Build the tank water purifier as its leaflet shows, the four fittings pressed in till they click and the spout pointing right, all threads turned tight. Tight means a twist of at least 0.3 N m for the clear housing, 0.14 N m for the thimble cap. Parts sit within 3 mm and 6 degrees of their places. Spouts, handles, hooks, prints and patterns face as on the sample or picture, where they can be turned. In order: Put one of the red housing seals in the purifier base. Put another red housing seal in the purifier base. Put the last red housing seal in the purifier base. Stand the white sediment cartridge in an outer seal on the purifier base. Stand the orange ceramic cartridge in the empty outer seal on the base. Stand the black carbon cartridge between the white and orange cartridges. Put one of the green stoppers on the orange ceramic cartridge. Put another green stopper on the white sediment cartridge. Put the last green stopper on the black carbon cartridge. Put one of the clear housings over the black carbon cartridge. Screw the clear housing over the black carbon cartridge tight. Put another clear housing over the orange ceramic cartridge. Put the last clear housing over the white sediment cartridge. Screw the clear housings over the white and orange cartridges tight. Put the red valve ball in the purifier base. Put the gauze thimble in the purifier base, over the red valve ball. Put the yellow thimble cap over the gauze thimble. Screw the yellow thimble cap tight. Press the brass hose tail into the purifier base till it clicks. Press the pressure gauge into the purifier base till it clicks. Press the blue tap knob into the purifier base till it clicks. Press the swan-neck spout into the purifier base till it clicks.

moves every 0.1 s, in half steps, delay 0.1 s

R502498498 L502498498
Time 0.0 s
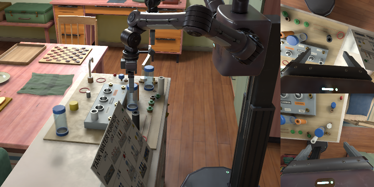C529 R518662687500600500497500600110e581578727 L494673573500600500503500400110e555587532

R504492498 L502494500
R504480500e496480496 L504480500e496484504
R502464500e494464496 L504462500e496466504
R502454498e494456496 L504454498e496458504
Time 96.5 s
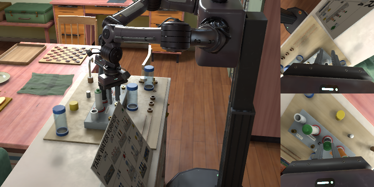C529 R455694622484598489439499580026e519603679 L476679548499600500420500440026e534591506

R509460507 L512504543500498500540
R528458524502496500500e508466525 L520508575500498500540
R552468544504494498500 L527510602500496500530
R574484566506492496500 L530512616500494500500e447486561
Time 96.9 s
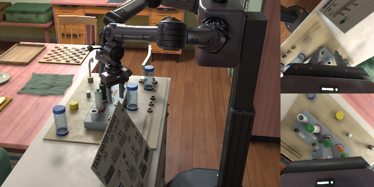C529 R459686625485598490438498578026e521597687 L479680560500600500422500438064e528590511

R591498581505490494540 L530512622500494500500e444488571
R597504584505488492540 L530512622500496500500e444496577
R599506582507488491540 L530514620500494500500e447502583
R599506580507490491540 L530514616500494500500e451504588
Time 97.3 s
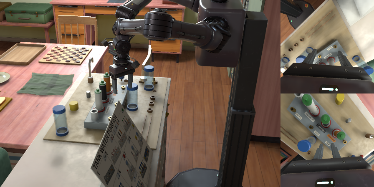C529 R478686643490599493432498573027e529593707 L485683587500600499424499435072e516588528

R599504580505490492538 L530512616502494500500e456508594
R599504584505488492500 L530512612502496500500e464508595
R597504582507488493500 L527514600500496500500
R593506576505490494500 L518520569
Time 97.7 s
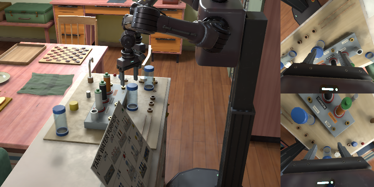C529 R499687661495600497426499567071e542592724 L491687612500600500427500432072e508590549

R580506565505490494500 L509522535
R556514543503494494500 L505514510
R530520520502496496500e515506513 L502504498
R512514505502498498500
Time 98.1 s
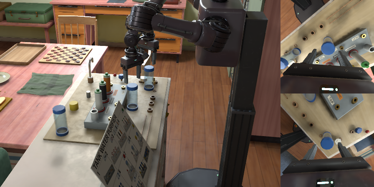C529 R514689674499600499422500563071e551594733 L493690621500600499427499431072e507592553

hold
R502500500
hold
hold
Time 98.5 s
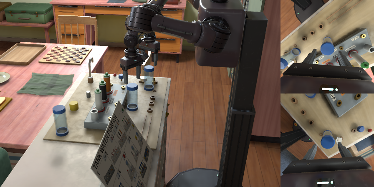C529 R515691674500600500422500562071e551594733 L493690620500600500427500431072e507592553

hold
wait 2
R502498498
R502498496 L502500496
L501500494
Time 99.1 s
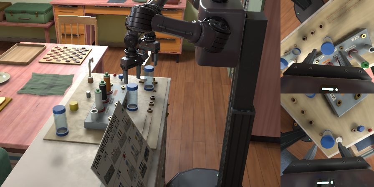C529 R515691674500600500422500562071e551594733 L493690620500600500427500431072e507592553

R502498496
hold
hold
hold
L502510498
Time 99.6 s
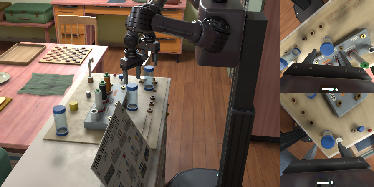C529 R515691674500600500422500562071e551594732 L493691620500600500427500431072e507592553

L502524498500498500500
L502534498
L500538498
L502534498
